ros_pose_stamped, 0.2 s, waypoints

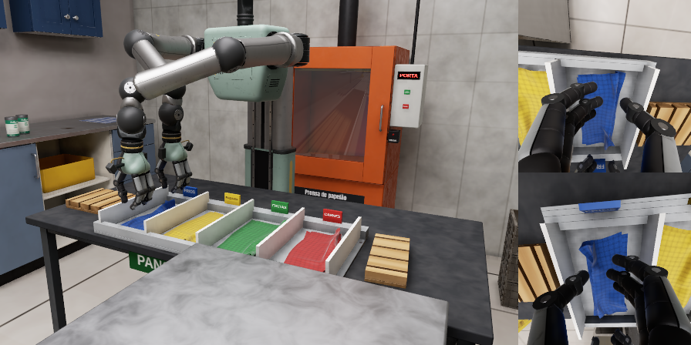R 490 55 90, 0 -3 -100, -20 98 -3, 25, tips 0 -33 145, 23 20 147, 0 10 147, -23 20 147. L 665 89 92, 1 -7 -100, 20 -98 7, 25, tips 0 33 145, 23 -20 147, 0 -10 147, -23 -20 146. Base. Camera 1318 1051 460, -77 -59 -25, -61 79 1
right_pose: {position: {x: 0.4897, y: 0.0554, z: 0.0904}, orientation: {x: 0.101, y: -0.995, z: 0.015, w: 0.001}}
right_gripper: {position: 0.0250}
right_thumb: {thumb_x: 0.0000, thumb_y: -0.0326, thumb_z: 0.1449}
right_index: {index_x: 0.0230, index_y: 0.0198, index_z: 0.1468}
right_middle: {middle_x: 0.0000, middle_y: 0.0101, middle_z: 0.1469}
right_ring: {ring_x: -0.0230, ring_y: 0.0196, ring_z: 0.1467}
left_pose: {position: {x: 0.6648, y: 0.0894, z: 0.0917}, orientation: {x: 0.994, y: 0.099, z: -0.001, w: 0.036}}
left_gripper: {position: 0.0249}
left_thumb: {thumb_x: 0.0000, thumb_y: 0.0326, thumb_z: 0.1452}
left_index: {index_x: 0.0230, index_y: -0.0196, index_z: 0.1467}
left_middle: {middle_x: 0.0000, middle_y: -0.0100, middle_z: 0.1467}
left_ring: {ring_x: -0.0230, ring_y: -0.0197, ring_z: 0.1464}
base: {forward: 0.0000, left: 0.0000, turn_left: 0.000}

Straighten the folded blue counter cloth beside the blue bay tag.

right_pose: {position: {x: 0.4961, y: 0.0423, z: 0.0596}, orientation: {x: 0.101, y: -0.994, z: 0.032, w: -0.001}}
right_gripper: {position: 0.0255}
right_thumb: {thumb_x: 0.0000, thumb_y: -0.0332, thumb_z: 0.1446}
right_index: {index_x: 0.0230, index_y: 0.0202, index_z: 0.1465}
right_middle: {middle_x: 0.0000, middle_y: 0.0100, middle_z: 0.1469}
right_ring: {ring_x: -0.0230, ring_y: 0.0200, ring_z: 0.1464}
left_pose: {position: {x: 0.6709, y: 0.0760, z: 0.0609}, orientation: {x: 0.994, y: 0.099, z: 0.005, w: 0.046}}
left_gripper: {position: 0.0247}
left_thumb: {thumb_x: 0.0000, thumb_y: 0.0319, thumb_z: 0.1452}
left_index: {index_x: 0.0230, index_y: -0.0201, index_z: 0.1464}
left_middle: {middle_x: 0.0000, middle_y: -0.0095, middle_z: 0.1468}
left_ring: {ring_x: -0.0230, ring_y: -0.0198, ring_z: 0.1463}
base: {forward: -0.0001, left: 0.0008, turn_left: 0.000}
